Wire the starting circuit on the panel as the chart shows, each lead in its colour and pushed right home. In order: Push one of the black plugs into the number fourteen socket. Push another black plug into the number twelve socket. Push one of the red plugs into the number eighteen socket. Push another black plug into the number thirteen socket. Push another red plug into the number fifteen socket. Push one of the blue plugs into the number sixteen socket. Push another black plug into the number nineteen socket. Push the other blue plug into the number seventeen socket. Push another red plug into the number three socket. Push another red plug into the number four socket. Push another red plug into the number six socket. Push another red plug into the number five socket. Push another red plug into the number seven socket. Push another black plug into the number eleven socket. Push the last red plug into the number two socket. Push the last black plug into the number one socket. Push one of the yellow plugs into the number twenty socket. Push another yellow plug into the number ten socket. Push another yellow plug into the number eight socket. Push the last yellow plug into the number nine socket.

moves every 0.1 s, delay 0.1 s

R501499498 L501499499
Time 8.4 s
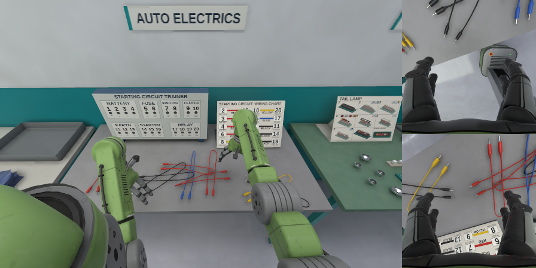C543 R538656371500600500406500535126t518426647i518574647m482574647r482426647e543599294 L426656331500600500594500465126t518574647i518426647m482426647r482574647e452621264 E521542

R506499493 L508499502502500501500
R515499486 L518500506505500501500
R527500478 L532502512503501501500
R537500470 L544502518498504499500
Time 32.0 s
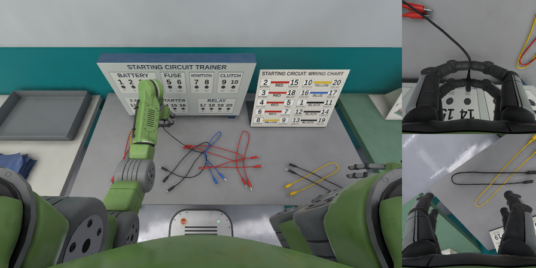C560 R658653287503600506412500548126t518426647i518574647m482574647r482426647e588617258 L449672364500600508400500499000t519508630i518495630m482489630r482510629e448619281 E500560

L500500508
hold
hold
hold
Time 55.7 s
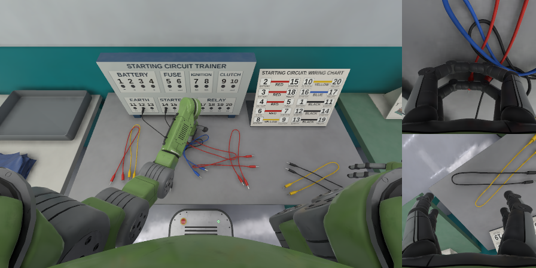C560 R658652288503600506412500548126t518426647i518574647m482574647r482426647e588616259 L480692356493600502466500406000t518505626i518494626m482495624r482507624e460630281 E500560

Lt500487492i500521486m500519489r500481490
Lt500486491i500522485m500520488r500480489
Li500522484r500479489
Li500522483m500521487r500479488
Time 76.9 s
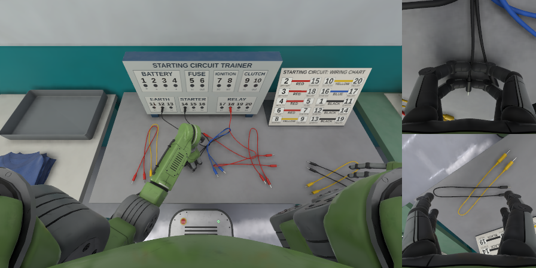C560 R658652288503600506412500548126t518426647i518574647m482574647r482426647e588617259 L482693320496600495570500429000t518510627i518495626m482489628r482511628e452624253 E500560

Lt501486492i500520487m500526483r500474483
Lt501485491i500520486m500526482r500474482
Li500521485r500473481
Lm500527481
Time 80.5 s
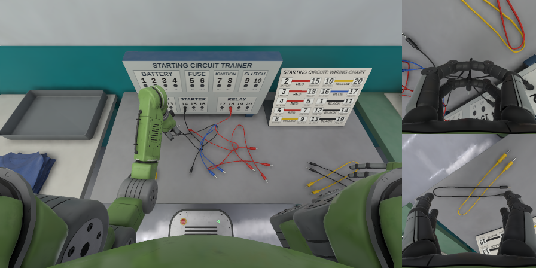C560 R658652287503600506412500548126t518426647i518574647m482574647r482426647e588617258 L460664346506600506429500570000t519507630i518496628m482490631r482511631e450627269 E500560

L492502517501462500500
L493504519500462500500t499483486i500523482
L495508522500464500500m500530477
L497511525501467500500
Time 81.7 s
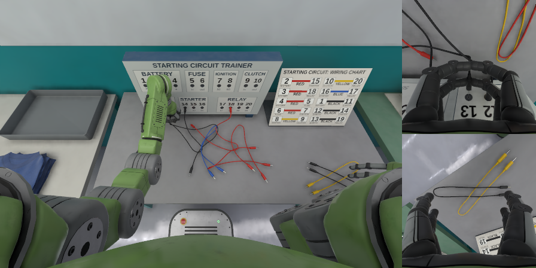C560 R658652287503600506412500548126t518426647i518574647m482574647r482426647e588617258 L456672369499600510400499499000t519507630i518497628m482490632r482510632e451625288 E500560

hold
L499499503
L499498506
L499498507
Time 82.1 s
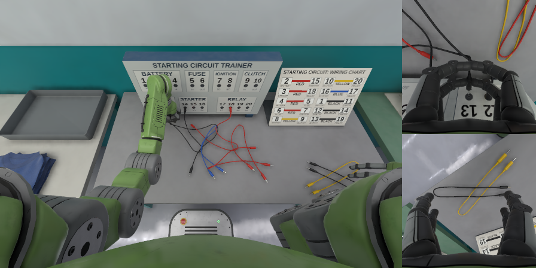C560 R658652287503600506412500548126t518426647i518574647m482574647r482426647e588617258 L456671370499600510400499499000t519507630i518497628m482490632r482510632e451625288 E500560

L499499506
L498499507
L498498508
L499498506
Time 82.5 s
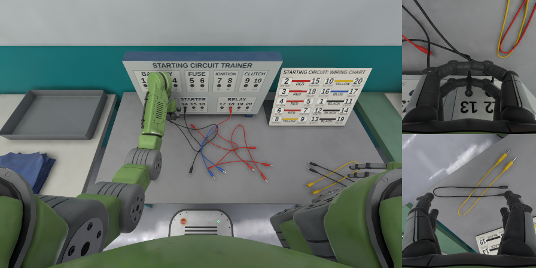C560 R658652287503600506412500548126t518426647i518574647m482574647r482426647e588617258 L456671374499600510400499499000t519507630i518497628m482490632r482510632e451624291 E500560

hold
hold
hold
L499498504
L499497507
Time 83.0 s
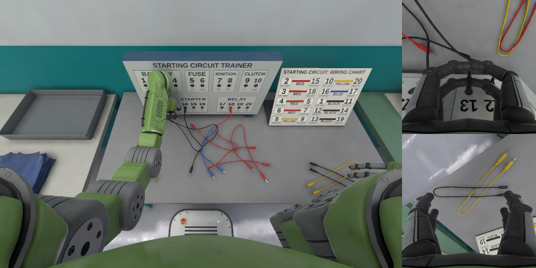C560 R658652287503600506412500548126t518426647i518574647m482574647r482426647e588617258 L456671375499600510400500499000t519507630i518497628m482490632r482511632e451623293 E500560

L499497509
L499497512501500500500t499483487
L498497513
L498498511
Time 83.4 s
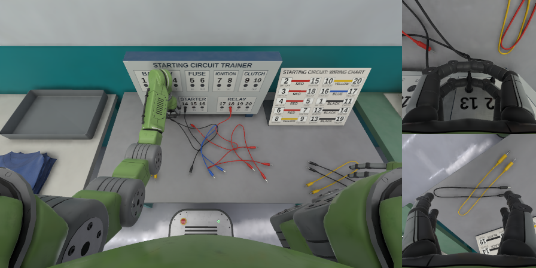C560 R658652288503600507412500548126t518426647i518574647m482574647r482426647e588617260 L456671378500600510400500499000t519507630i518497628m482491632r482511632e451621296 E500560

hold
hold
L499498503t500486489i500521484m500527479r500471478
L499498500t500495494i500509493m500515488r500483488
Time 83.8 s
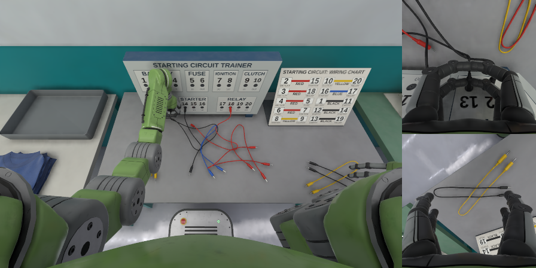C560 R658652288503600507412500548126t518426647i518574647m482574647r482426647e588617260 L456671378500600510400500499000t518506630i518497628m482491632r482511632e451621297 E500560

L499498499t500506500i500493500m500500497r500499496
L499499498t500509501i500487502m500493499r500505498
L499499496500500499500i500485504r500506499
L499500493i500486504m500493500r500506500
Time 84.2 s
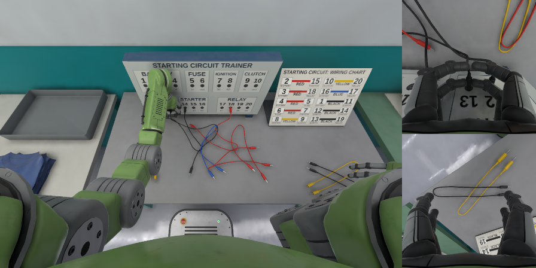C560 R658652287503600506412500548126t518426647i518574647m482574647r482426647e588617258 L456671377500599510400500499007t518513630i518490628m482487630r482513630e451622294 E500560

L498500494i500492502m500497500r500503500
Li500499500m500499500
Li500503500r500501501
L499501498i500503499m500501500
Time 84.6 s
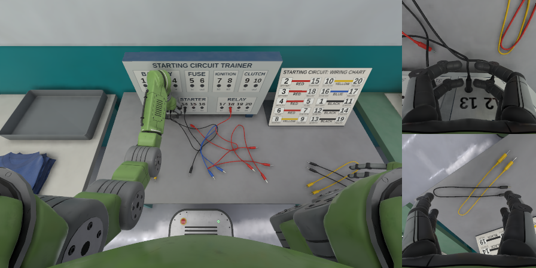C560 R658652287503600506412500548126t518426647i518574647m482574647r482426647e588617258 L456671375500599510400500499019t518516631i518481631m482483630r482516630e450622293 E500560

hold
Lt500497500i500503500m500503500r500499501
Lt500495500i500505500m500505500r500496501
Li500505500r500496500
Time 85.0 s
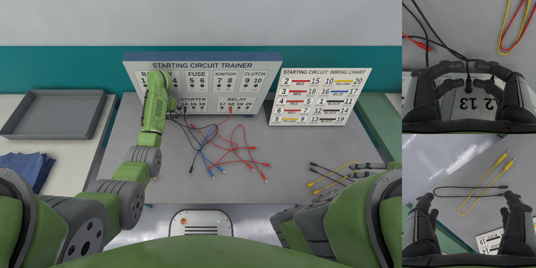C560 R658652287503600506412500548126t518426647i518574647m482574647r482426647e588617258 L456671375500600510400500499015t518515631i518484631m482485630r482515630e451622293 E500560

Lt500496499i500505500m500505500r500495500
Lt500496499i500505500m500502500r500495500
Lt500496500i500505500m500499500r500499500
Li500506500m500499500r500500499
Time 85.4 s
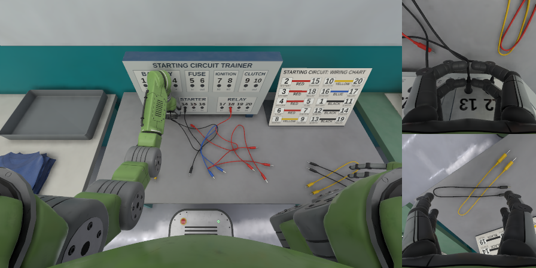C560 R658652287503600506412500548126t518426647i518574647m482574647r482426647e588617258 L456671375500600510400500499004t518510630i518490631m482488631r482511631e451623293 E500560

Lt500496500i500506499
Lt500496500i500506499
Lt500495499i500507499
Lt500499499i500503498m500501500
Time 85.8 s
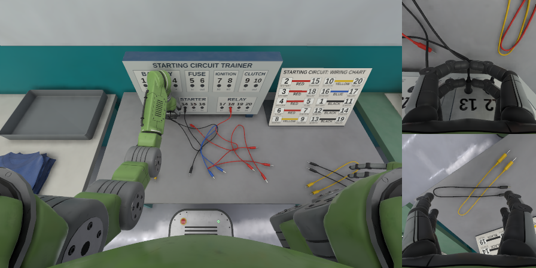C560 R658652287503600506412500548126t518426647i518574647m482574647r482426647e588617258 L456671375500600510400500499000t518507632i518492633m482487631r482512631e451623293 E500560

Lt500492494i500514491m500512494r500488494
L499499500t500485488i500523481m500522486r500478486
L499499503t500480483i500529474m500527479r500473479
L499499507t500481484i500528475
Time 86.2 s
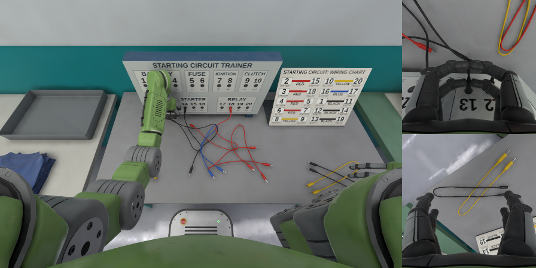C560 R658652287503600506412500548126t518426647i518574647m482574647r482426647e588617258 L456671375500600510400500499000t519506631i518494632m482489630r482511630e451623293 E500560

L499498509m500526480
L498498511
L498498513
L498498514
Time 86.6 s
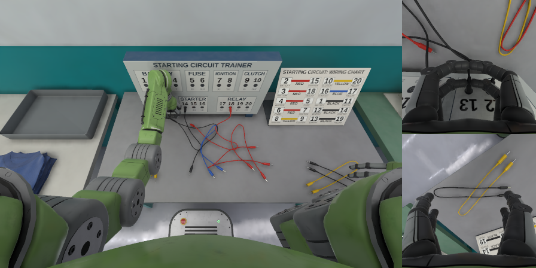C560 R658652288503600507412499548126t518426647i518574647m482574647r482426647e588617260 L456672377501600509400501499000t519506631i518494631m482490629r482511630e451622297 E500560

hold
hold
hold
hold
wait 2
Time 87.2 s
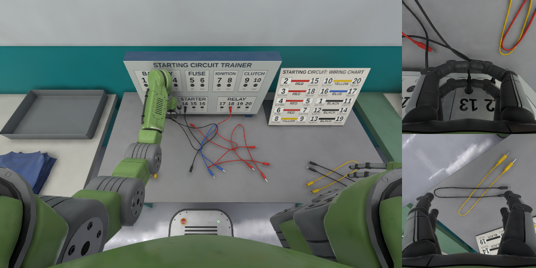C560 R658651288503600507412499548126t518426647i518574647m482574647r482426647e588617261 L456672378501600509400501498000t519506631i518494631m482490629r482511630e451621297 E500560

Lm500525481
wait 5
R491501512500502500500t500505500i500495500m500495500r500505500 L498497507t500484486i500526478m500523483r500475482
R481502522500504500500t500511500i500489500m500489500r500511500e485496504 L498497501t500493493i500513489m500513492r500486491e500499502
R470504533499506500500t500512500i500489500m500489500r500511500e488496503 L498498500t500505498i500497497m500499499r500500498e500500497
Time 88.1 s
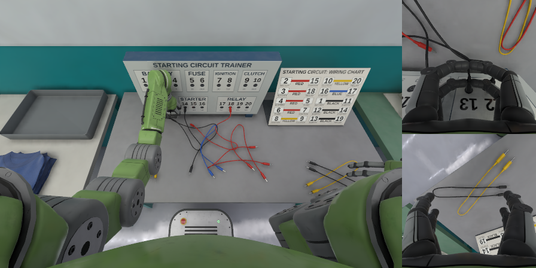C560 R656652290503600507413499550125t518429647i518571647m482571647r482429647e587617260 L456671377500600510400501499000t519506631i518494631m482490629r482511630e450622296 E500560

R463504538499508500500t500510499i500489499m500489499r500511499 L498497498t500509499i500490499m500494501r500505500
R458504542500511500500t500506500i500489500m500489500r500511500 L499492492t500510501i500489500m500493502r500506501
R456504544501512500500t500505500i500489500m500489500r500511500 L499485482i500490501m500494502r500506502
R454504545501513500500t500505500i500488500m500488500r500512500 L499479469t500502501i500496501m500498501r500502501
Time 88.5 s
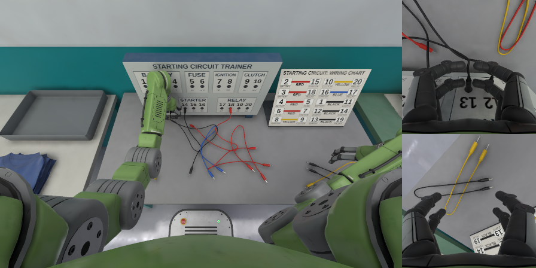C560 R641655305504600505420500561098t518442647i518556647m482556647r482444647e578618261 L456670373500599510400500499014t519516630i518485630m482485630r482515630e451623292 E500560

R454505544501514500500t500506500i500489498m500489498r500511498 L499478459i500500501
R452505544500515501500t500508500i500489494m500489494r500512494 L495481449499502500500
R451505543500515501500t500508500i500488488m500488488r500513488 L488487446499504500500
R448504540501515500500t500509498i500488486m500488486r500512486 L471492453499504500500
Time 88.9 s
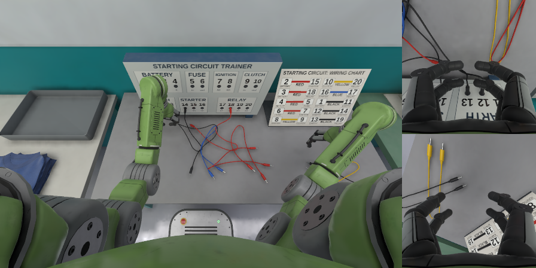C560 R622657324505600504434501575075t518450647i518541643m482541643r482459643e569618266 L455662357500599511400500501017t519516631i518483631m482484631r482516631e450628281 E500560

R445504535501516500500t500509495i500489490m500489490r500510490 L455494465498504500500t500503500i500498500m500498500r500503500
R441505530501517501500t500509491i500490495m500490495r500509495 L443495478498505500500t500508500i500492500m500492500r500508500
R439505526501517501500t500510487i500497498m500497498r500503498 L439496487499506500500
R438505524501517501500t500511489i500496499m500496499r500504499 L437497490499506500500
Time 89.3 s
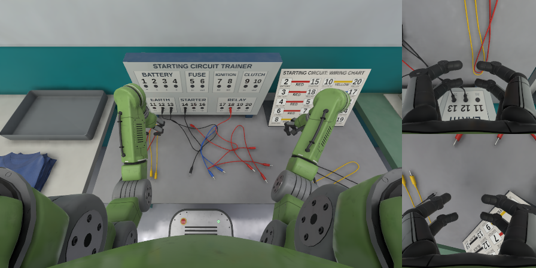C560 R599659338507600503453500588049t518462640i518527631m482527631r482473631e561617270 L437660344502599510400501507026t519521631i518480631m482480631r482521631e445629268 E500560

R438505522501518501500t500509493 L437497491499506501500
R438505518500518501500t500508497 L437496490499506501500
R437505512500518501500t500500502i500492498m500492498r500508498 L438496490499506501500
R436505504500519501500t500503500i500499500m500499500r500501500 L439496486500506501500
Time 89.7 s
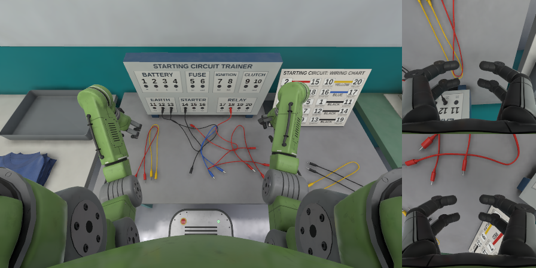C560 R574661346507600501477500597035t518474631i518525630m482525630r482475630e554615271 L412659340503600509401502516033t519524631i518476631m482476631r482524631e438627268 E500560

R436505496501519501500t500506497i500492497m500492497r500507497 L441496482500506501500
R437505488501519501500t500503498i500503501m500503501r500497501 L444495475500506501500
R438505482500518501500 L447495469500506501500
R438506479500519501500t500498501 L451496462500506502500
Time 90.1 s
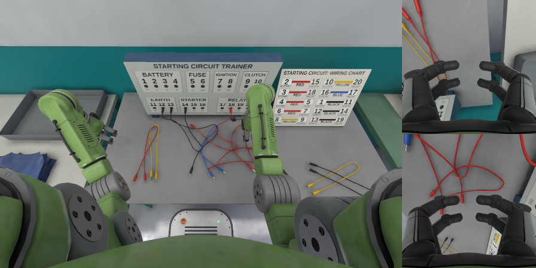C560 R548664343508600500504500600028t518477630i518521629m482521629r482479629e547613268 L388657332504600508403502524033t519524631i518476631m482476631r482524631e430623269 E500560

R439506479500519501500 L454496458499506502500
R440505479500519501500 L456496457499506501500
R439505479500518501500e487500497 L456495457499506501500
R438505479499518501500 L456496456499505501500
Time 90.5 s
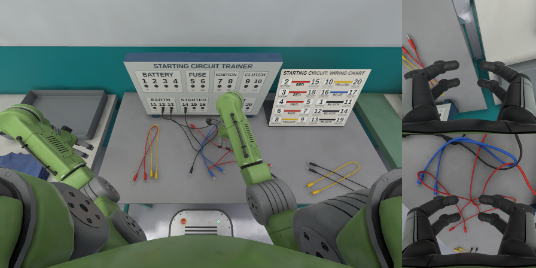C560 R522666335508600499530499595033t518476630i518524630m482524630r482476630e541610263 L369656315504600508406501533033t519524631i518476631m482476631r482524631e423620264 E500560

R439505479499518501500e484503503 L456496456499505501500
R439505479500518502500 L457496456500505501500
R439505479500517502500 L458495457500505501500
R439505480500516501500 L461495460500504501500
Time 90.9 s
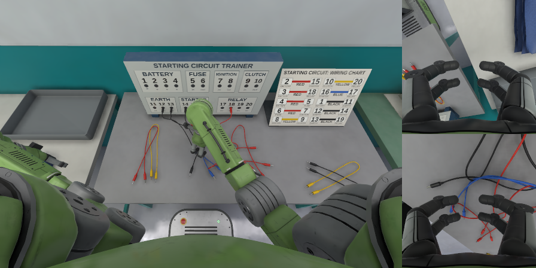C560 R497668326507600497553499585033t518476630i518524630m482524630r482476630e535610263 L352654297504600507408501540033t519524631i518476631m482476631r482524631e416615260 E500560

R439505480500516501500 L465496464499503501500
R439505480500515501500 L472497471
R439505480500515502500 L480497479499501501500
R439505480500514502500e466495509 L490498488
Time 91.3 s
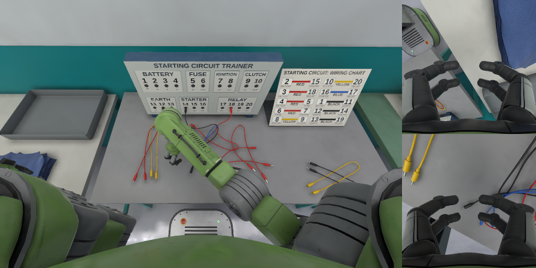C560 R472671318507600495570499571033t518476630i518524630m482524630r482476630e525607267 L338653284504600507410501543033t519524631i518476631m482476631r482524631e407611257 E500560

R439505480500514502500e463496508 Le498493499
R439506480500513501500
R441508482500512501500
R448513486500509501500
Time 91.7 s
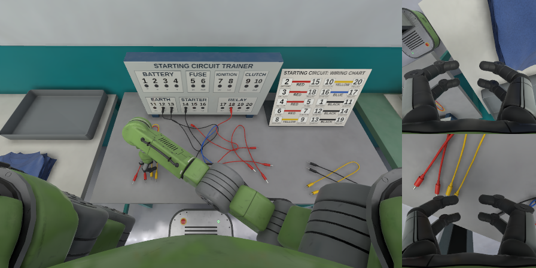C560 R447674310506600494582499557033t518476630i518524630m482524630r482476630e509604270 L336653282504600506410501544033t519524631i518476631m482476631r482524631e406609256 E500560

R458515491501507502500e467498507 Le499499500
R471515496501505502500
R483513499
R493506501
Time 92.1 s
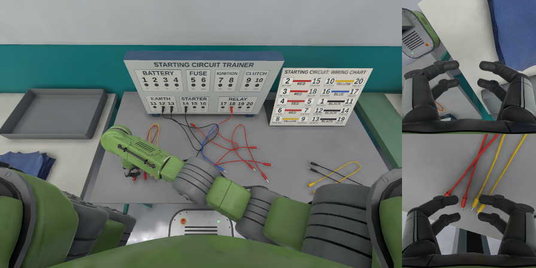C560 R431679306505600494587499549033t518476630i518524630m482524630r482476630e496601273 L337652282504600506410500544033t519524631i518476631m482476631r482524631e407608256 E500560

Re499505501 Le498499500
hold
hold
R501499500
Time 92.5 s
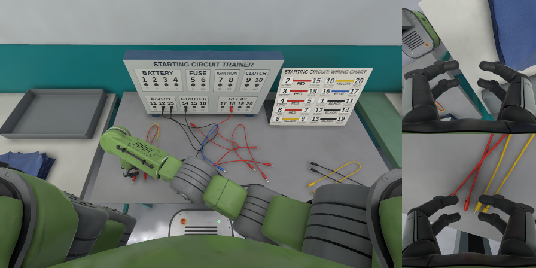C560 R430680306504600494587500549033t518476630i518524630m482524630r482476630e494601273 L337652282504600506410501544033t519524631i518476631m482476631r482524631e406607256 E500560

hold
hold
L502498499
hold
hold
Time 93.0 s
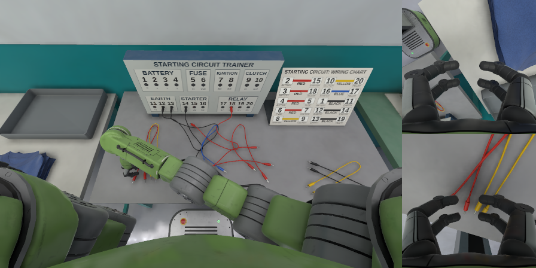C560 R430680307504600494587500549033t518476630i518524630m482524630r482476630e494601273 L337652282504600506410501544033t519524631i518476631m482476631r482524631e406607256 E500560

hold
R501507498502499497500t500504500i500497500m500497500r500503500
R501514497504499494500t500503499i500497499m500497499r500503499
R500517496505499492500t500509497i500488495m500488495r500512495
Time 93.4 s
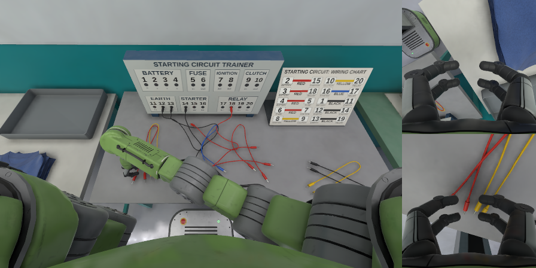C560 R430681307505600495587498549031t518476630i518524630m482524630r482476630e493601273 L337651282504600506410501544033t519524631i518476631m482476631r482524631e406607256 E500560

R500516496505499492500t500502500i500497500m500497500r500503500
R501514497t500504498i500492497m500492497r500508497
R502511498t500497502i500503503m500503503r500497503
R502508499t500498502 L502499499
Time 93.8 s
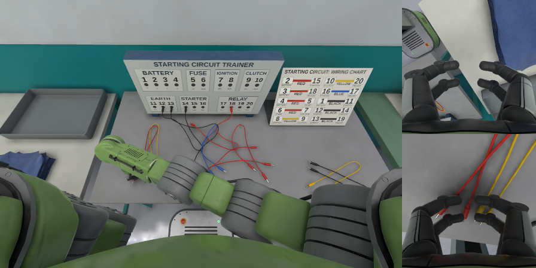C560 R430688306516599500586486550019t518482629i518517629m482517629r482483629e486600273 L337652282504600506410501544033t519524631i518476631m482476631r482524631e407607256 E500560

R501505499t500498502
R496503497500499501500
R492503497499499502500t500498502
R489503496498498504500t500496503
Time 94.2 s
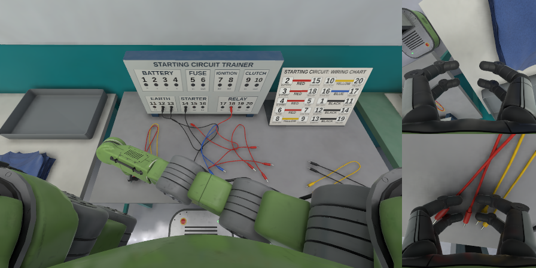C560 R429690306514599501585487550020t518483628i518519631m482519631r482481631e485600274 L337651282503600506410500544033t519524631i518476631m482476631r482524631e406607256 E500560

R490503496496498506500t500499504i500497500m500497500r500503500
R494504497495499507500t500500502i500495498m500495498r500505498
R500505498495500507500t500505499i500484492m500484492r500516492e511513501
Rt500511495i500476484m500476484r500524484
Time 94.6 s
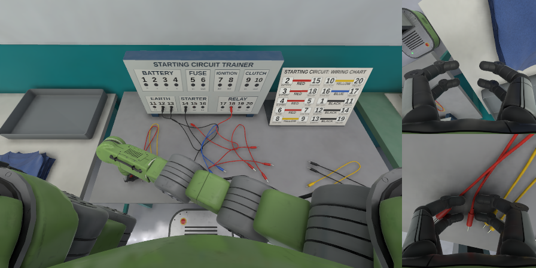C560 R425691305507600497585496552014t518488627i518517630m482517630r482483630e485600275 L337652282504600506410501544033t519524631i518476631m482476631r482524631e406607256 E500560

Rt500513494i500476484m500477484r500523484
Rt500512495i500483490m500478486r500523485
R503502499t500512495
Rt500513494i500482489m500477486r500525484
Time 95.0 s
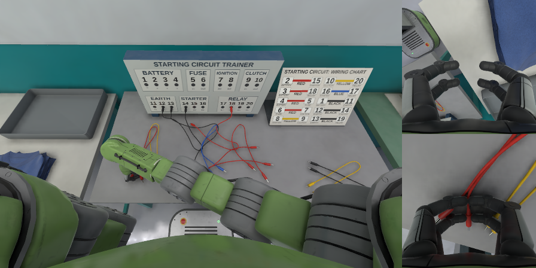C560 R424691305503600495585500552000t518492625i518506625m482510627r482488628e488603275 L337652282504600506410501544033t519524631i518476631m482476631r482524631e406607256 E500560

Rt500514492i500480487m500476484r500526482
Rt500514492
Ri500479486m500475483r500527481
R504502499t500515491
